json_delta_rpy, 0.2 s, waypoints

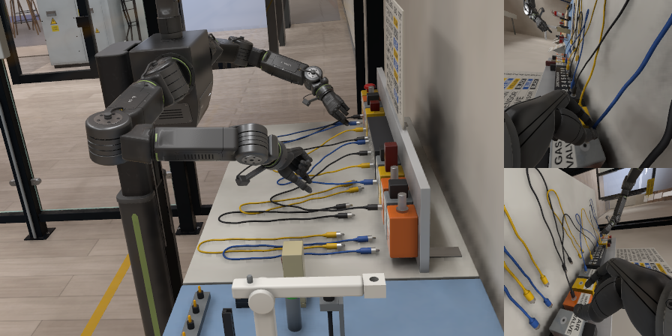R 419 -402 171, 64 2 -76, 0 100 3, 20, tips 13 17 105, 13 62 106, 5 37 62, -8 34 55, -18 32 50. L 531 343 62, 64 0 -77, -4 100 -3, 0, tips 10 -29 105, 14 -43 105, 6 -37 55, -8 -35 49, -18 -35 44. Base. Camera 476 -1630 721, -13 92 -38, 99 10 -10

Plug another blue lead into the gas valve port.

{"right": {"position": {"x": 0.5, "y": 0.3, "z": -0.1}, "rotation": {"roll": 0.1, "pitch": 0.1, "yaw": 0.3}, "grip": 0.25, "thumb": {"thumb_x": -0.3, "thumb_y": -0.6, "thumb_z": -0.3}, "index": {"index_x": 0.1, "index_y": 0.2, "index_z": 0.2}, "middle": {"middle_x": 0.0, "middle_y": 0.1, "middle_z": 0.1}, "little": {"little_x": 0.1, "little_y": -0.1, "little_z": 0.0}}, "left": {"position": {"x": 12.8, "y": 1.0, "z": -2.0}, "rotation": {"roll": 0.0, "pitch": 0.1, "yaw": 1.3}, "thumb": {"thumb_x": 3.1, "thumb_y": -11.2, "thumb_z": -3.0}, "index": {"index_x": 1.2, "index_y": 8.2, "index_z": -2.8}, "middle": {"middle_x": 0.0, "middle_y": -0.4, "middle_z": -1.6}, "ring": {"ring_x": -0.4, "ring_y": 0.3, "ring_z": -0.9}, "little": {"little_x": 0.8, "little_y": 0.7, "little_z": -0.4}}, "base": {"forward": 0.4, "left": 0.7, "turn_left": 0.0}}
